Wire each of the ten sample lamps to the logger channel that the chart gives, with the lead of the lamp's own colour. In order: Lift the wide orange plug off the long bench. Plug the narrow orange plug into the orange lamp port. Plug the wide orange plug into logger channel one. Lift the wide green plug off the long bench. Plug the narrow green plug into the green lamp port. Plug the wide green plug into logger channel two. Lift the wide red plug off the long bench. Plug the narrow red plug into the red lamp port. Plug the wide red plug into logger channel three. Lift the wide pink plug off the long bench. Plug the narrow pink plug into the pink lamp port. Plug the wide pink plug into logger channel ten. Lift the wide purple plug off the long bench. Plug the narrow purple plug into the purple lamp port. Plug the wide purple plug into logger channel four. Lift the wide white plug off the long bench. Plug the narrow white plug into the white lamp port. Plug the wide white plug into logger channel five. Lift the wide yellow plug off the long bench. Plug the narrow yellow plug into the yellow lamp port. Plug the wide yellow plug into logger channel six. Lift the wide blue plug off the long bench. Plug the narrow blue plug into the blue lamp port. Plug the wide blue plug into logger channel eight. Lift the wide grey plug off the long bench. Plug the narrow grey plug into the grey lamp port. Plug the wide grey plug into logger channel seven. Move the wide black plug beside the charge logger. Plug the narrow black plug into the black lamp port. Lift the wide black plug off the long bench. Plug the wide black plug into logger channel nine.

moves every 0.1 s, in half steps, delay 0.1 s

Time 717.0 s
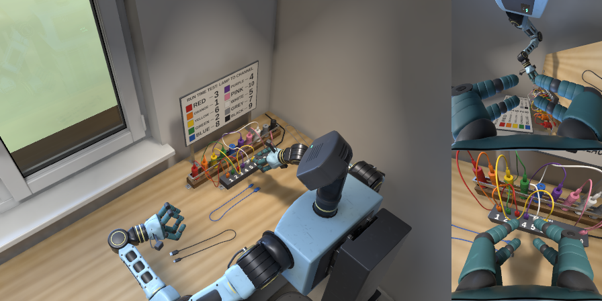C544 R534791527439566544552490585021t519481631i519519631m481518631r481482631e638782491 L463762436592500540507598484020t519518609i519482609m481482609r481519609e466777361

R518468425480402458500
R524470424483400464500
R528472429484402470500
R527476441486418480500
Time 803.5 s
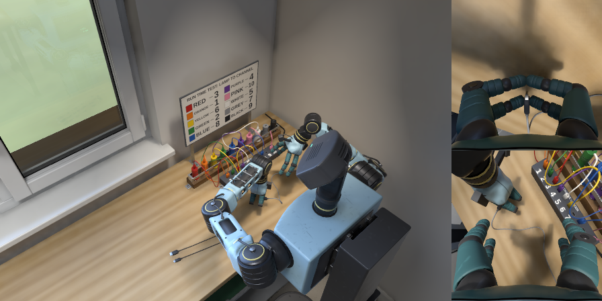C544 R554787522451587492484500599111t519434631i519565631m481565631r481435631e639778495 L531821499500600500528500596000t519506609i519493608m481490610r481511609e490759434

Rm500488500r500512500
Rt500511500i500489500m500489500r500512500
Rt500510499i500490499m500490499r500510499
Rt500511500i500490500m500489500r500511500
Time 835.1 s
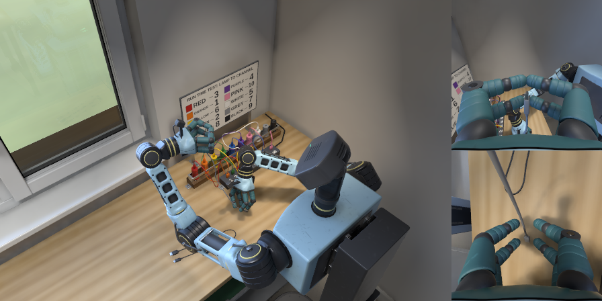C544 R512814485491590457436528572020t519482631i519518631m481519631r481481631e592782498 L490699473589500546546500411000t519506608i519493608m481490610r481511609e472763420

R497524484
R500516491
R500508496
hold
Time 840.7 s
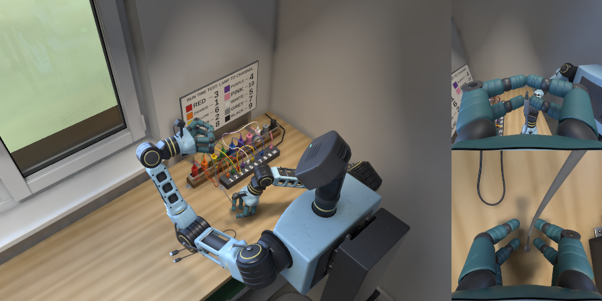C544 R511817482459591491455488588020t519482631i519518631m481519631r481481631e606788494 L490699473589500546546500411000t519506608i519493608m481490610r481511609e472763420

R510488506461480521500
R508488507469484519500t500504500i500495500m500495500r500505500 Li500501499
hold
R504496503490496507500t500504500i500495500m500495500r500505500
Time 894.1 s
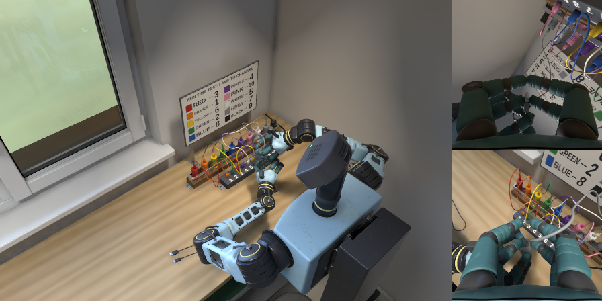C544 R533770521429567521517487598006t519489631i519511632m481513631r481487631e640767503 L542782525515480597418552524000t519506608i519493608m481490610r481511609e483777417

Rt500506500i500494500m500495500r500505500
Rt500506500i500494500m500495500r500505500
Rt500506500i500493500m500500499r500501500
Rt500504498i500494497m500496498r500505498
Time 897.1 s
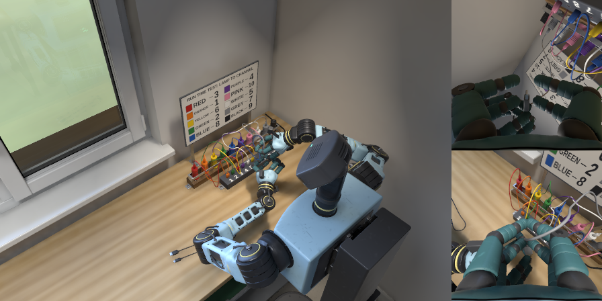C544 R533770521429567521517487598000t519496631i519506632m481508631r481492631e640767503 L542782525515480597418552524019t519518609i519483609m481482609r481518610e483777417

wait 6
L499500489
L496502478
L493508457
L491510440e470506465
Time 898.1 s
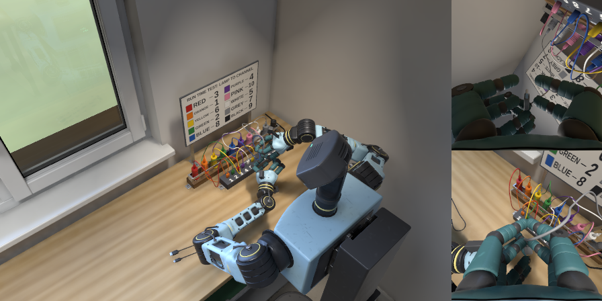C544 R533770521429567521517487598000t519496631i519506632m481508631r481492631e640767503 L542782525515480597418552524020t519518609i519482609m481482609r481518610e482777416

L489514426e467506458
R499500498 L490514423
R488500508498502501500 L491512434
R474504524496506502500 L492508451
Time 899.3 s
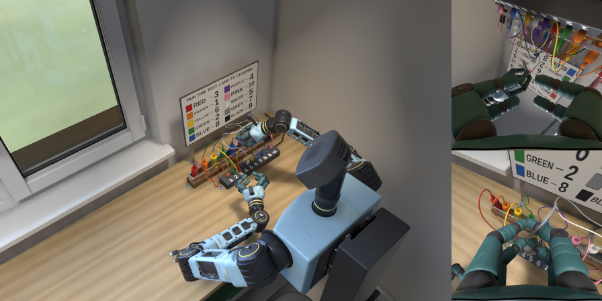C544 R514773545432567531540499592000t519496631i519506632m481508631r481493631e616772508 L520789506488496599405531490020t519518609i519482609m481482609r481518610e470777402

R571500566523566531500 L361516440430450553500e460456481
R578510538534552539500 L366514431422458550500e458450482
R575520509546536547500 L371512424416466546500e457444478
R569528492553524550500 L377510417409474541500e456436477
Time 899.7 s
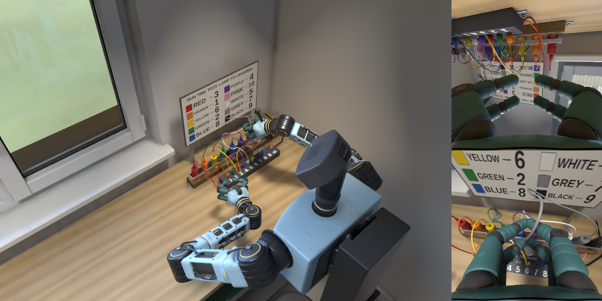C544 R523773558440554559570499572000t519496631i519506632m481508631r481493631e622776504 L497792498459521589409493459020t519518609i519482609m481482609r481518610e463770398

R559538481554516548500m500481491 L385508411404484535500
R549552477547510539500 L391506405400494527500
R534572479534506526500 L400504401398506519500
R523586487520504515500e499558399 L408502400399516510500
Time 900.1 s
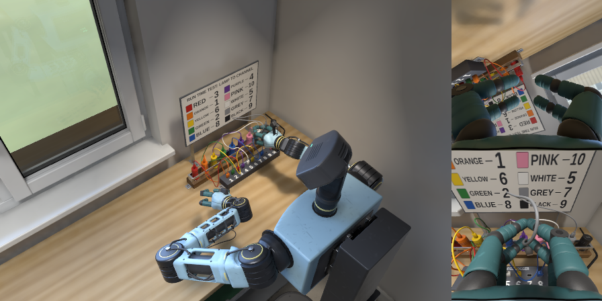C544 R532777557438520576577500564000t519496631i519506632m481508631r481492631e635786488 L478795485443549566419454464020t519518609i519482609m481482609r481518610e456760393

R512590492e487544422 L417502400399528501500
R506584495e481534441 L426500400402538493500
R503566496e482524458 L434502403406550485500
R503544496e486516471 L441502404414560477500
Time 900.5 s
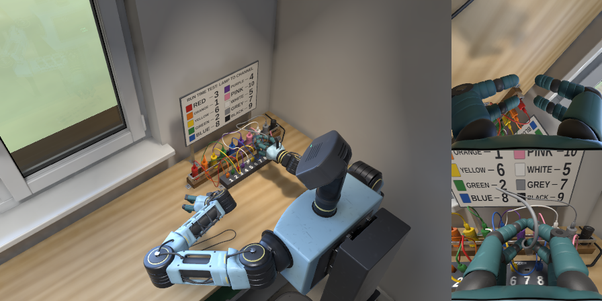C544 R535790556438509578578500562000t519496631i519506632m481508631r481492632e635794474 L464796469446575539420440504020t519518609i519482609m481482609r481518610e451749384

R501524497e491508486 L450504409423570468500
L455508410431576462500
L462510416442584457500
L468516422454588453500
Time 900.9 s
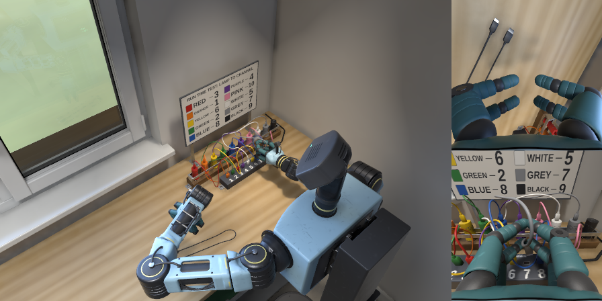C544 R535796555438509578578500562000t519496631i519506632m481508631r481492632e633796470 L455798454467593516424464555020t519518609i519482609m481482609r481518610e449742372

L475528434466580456500
L482544449478566464500
L491566467486544476500
L496578482494526487500
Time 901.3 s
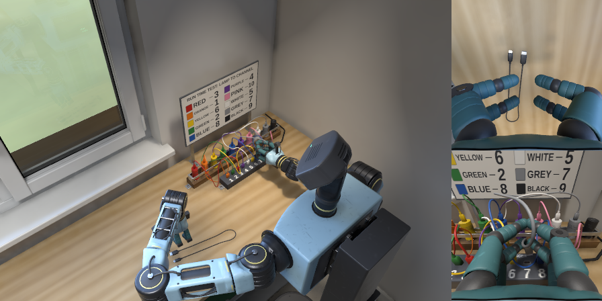C544 R535796555438509578578500562000t519496631i519506632m481508631r481492632e633796471 L451802443494600503452495588020t519518609i519482609m481482609r481518610e450741365

L500574491
L500556496
L501534497
hold
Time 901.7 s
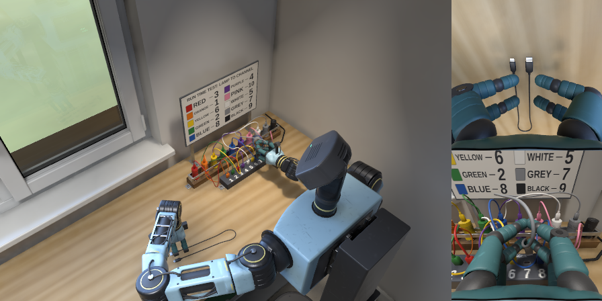C544 R535796556438509578578500562000t519496631i519506632m481508631r481492632e633796471 L451814441500600500462500593020t519518609i519482609m481482609r481518610e450744365

hold
hold
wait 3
R504498498 L503498501
R504498500
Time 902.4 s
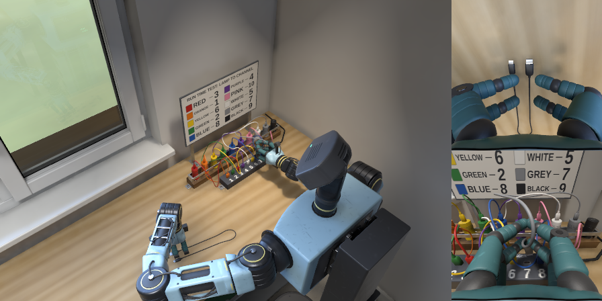C544 R535796556438509578578500562000t519496631i519506632m481508631r481492632e633796471 L450816441500600500462500592020t519518609i519482609m481482609r481518610e450745365

hold
hold
hold
hold
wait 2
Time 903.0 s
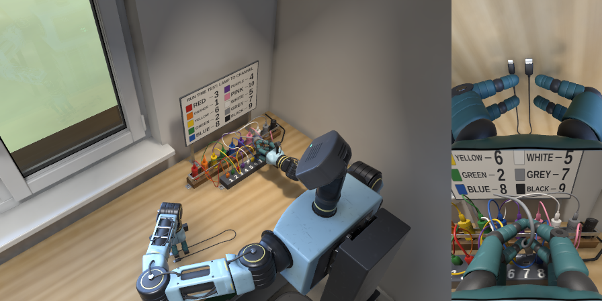C544 R535796556438509578578500562000t519496631i519506632m481508631r481492632e633796471 L451816441500600500462500592020t519518609i519482609m481482609r481518610e450745366

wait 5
R502500504481502507500
R503502507465504514500
R503502507463504515500
hold
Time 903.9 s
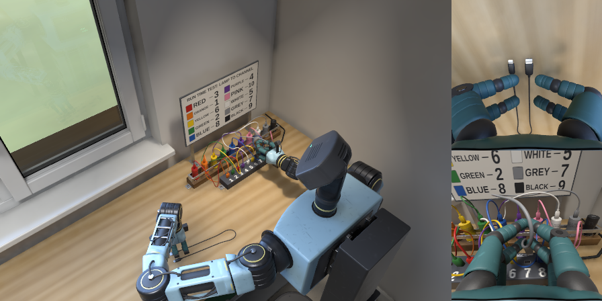C544 R535796556438513578579506561000t519496631i519506632m481508631r481492632e634795472 L451816441500600500462500592020t519518609i519482609m481482609r481518610e450745366

hold
hold
hold
hold
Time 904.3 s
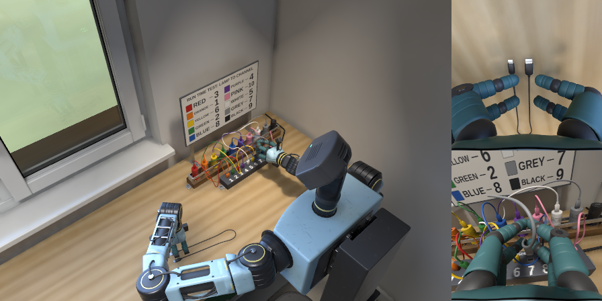C544 R535797557439518577579516559000t519496631i519506632m481508631r481492632e634794475 L451816441500600500462500592020t519518609i519482609m481482609r481518610e450745366

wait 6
R501502497
R503508496499500498500
R502514495497500499500e494508487
R504520494e492510484
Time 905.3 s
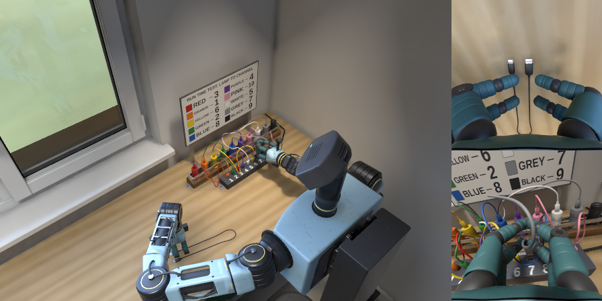C544 R535797557439518577579516559000t519496631i519506632m481508631r481492632e634794474 L451816441500600500462500592020t519518609i519482609m481482609r481518610e450745366

R503518496e490510485
R501514497e491506491
R500510500e491504495
R498508501e493504499
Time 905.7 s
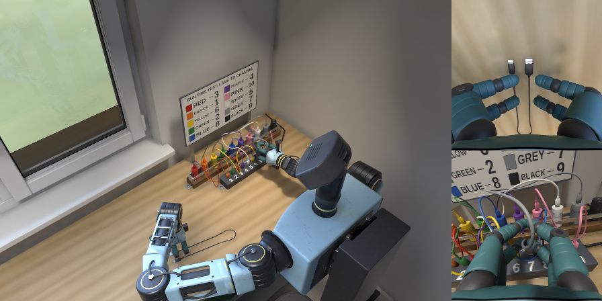C544 R535800556439519577579517559000t519496631i519506632m481508631r481492632e633795472 L451816441500600500462500592020t519518609i519482609m481482609r481518610e450745366

R499508503e494504501
R499506503e494502501
R499506503e494502501
R498506501e493502499
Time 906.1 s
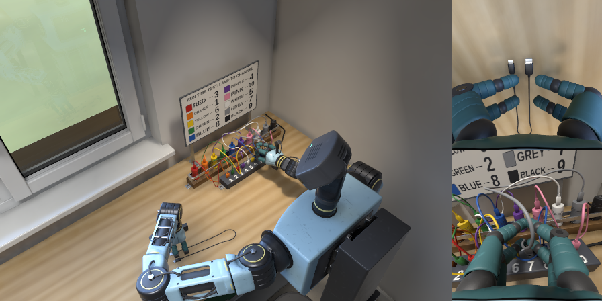C544 R535801557439519577579517559000t519496631i519506632m481508631r481492632e632796472 L451816441500600500462500592020t519518609i519482609m481482609r481518610e450745366

R498508501e493502499
R500510500e495502498
R500512500e494504496
R502516499e496504495
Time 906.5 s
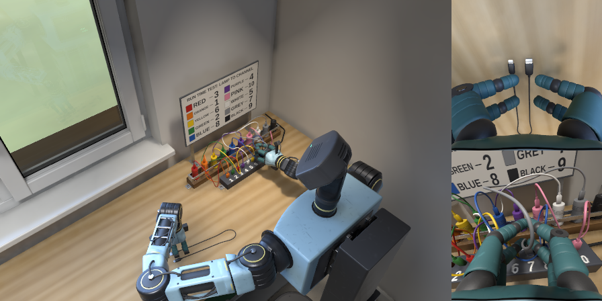C544 R535802557439519577579517559000t519496631i519506632m481508631r481492632e632796472 L451815441500600500462500592020t519518609i519482609m481482609r481518610e450745366

R502518499e495504494
R503522501e495504494
R501524502e492506493
R501526502e492506493
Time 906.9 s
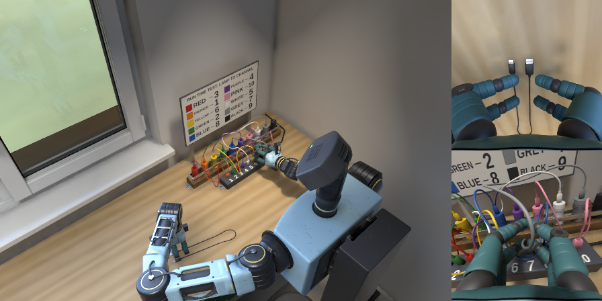C544 R535803557439519577579517559000t519496631i519506632m481508631r481492632e631796471 L451815441500600500462499592020t519518609i519482609m481482609r481518610e450745366

R500522500e495504494
R502518499e497502495
R502512499e501500497
R502506499e503500501
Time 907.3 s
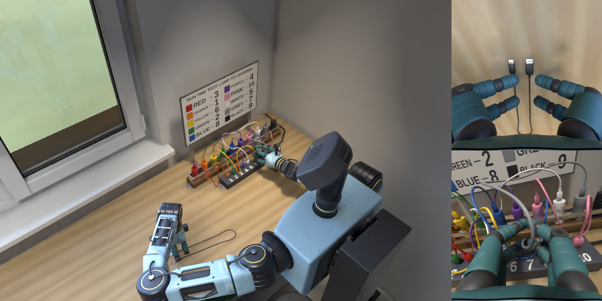C544 R534805557439518577579516559000t519496631i519506632m481508631r481492632e630797470 L451815441500600501462499592020t519518609i519482609m481482609r481518610e450745366

R504502498e505498502
R504500498e505498502
Re503498501 L503498501
hold
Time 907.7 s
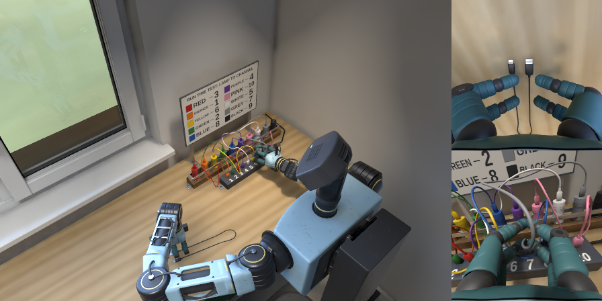C544 R535805557439519577579516559000t519496631i519506632m481508631r481492632e631797471 L451816441500600500462500592020t519518609i519482609m481482609r481518610e450745366

hold
hold
hold
hold
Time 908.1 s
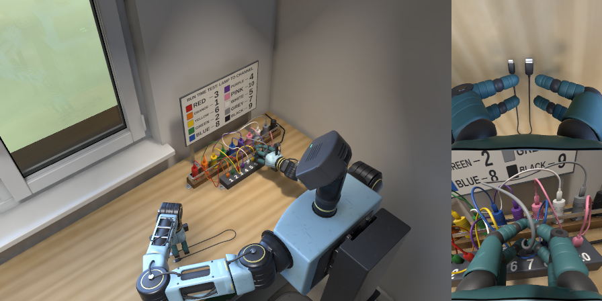C544 R535804557439519577579517559000t519496631i519506632m481508631r481492632e631796471 L451815441500600500462500592020t519518609i519482609m481482609r481518610e450745366

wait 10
Rt500511495i500481490m500483492r500517492
Rt500503497i500491494m500491495r500508495
Rt500492499i500505498m500503499r500496499
Rt500488500i500511499m500509500r500491500
Rt500489500i500511500m500510500r500490500
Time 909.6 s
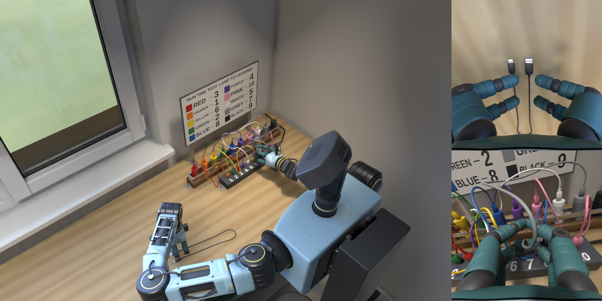C544 R535805557439519577579517559000t519492631i519507631m481509631r481490631e631796471 L451816441500600500462500592020t519518609i519482609m481482609r481518610e450745366

Rm500510500
Rm500505500r500496500
R502498499i500502500r500499500
hold
hold
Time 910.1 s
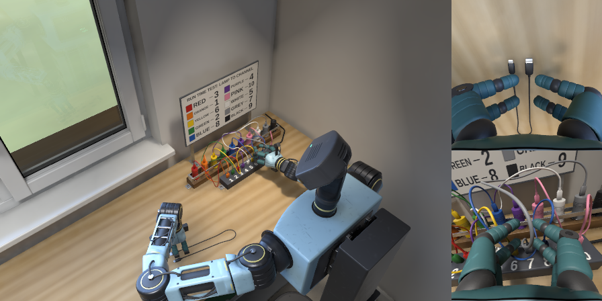C544 R535805557439519577579517559018t519482631i519517631m481517630r481482631e631796470 L451815441500600500462500592020t519518609i519482609m481482609r481518610e450745366

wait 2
R505498497m500503501
R508496494
R514492487
R517490481
R522486476m500502501
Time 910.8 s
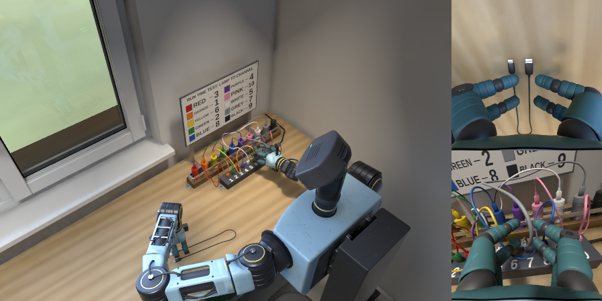C544 R535804556439520577579517559018t519482631i519517631m481518631r481482631e632796470 L451816441500600500462500592020t519518609i519482609m481482609r481518610e450745366

R526486475m500499500
R527484474
R530484470
R533482467
